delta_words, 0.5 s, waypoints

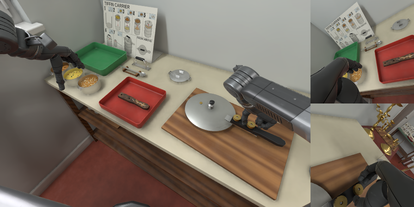R 323 490 323, 0 100 0, 99 0 -16, 34, tips 15 22 124, 23 71 125, 6 71 125, -10 40 62, -21 39 55. L -310 317 429, 0 100 0, -22 0 -97, 96, tips 15 12 123, 21 -106 124, 4 -106 125, -13 -107 122, -28 -104 102. Base. Camera 1368, -5 75 67, 100 7 0

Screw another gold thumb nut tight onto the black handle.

R left 1 ccw 62t500500500i500500500m500500500r500500503l500500504 L right 1 B500500500
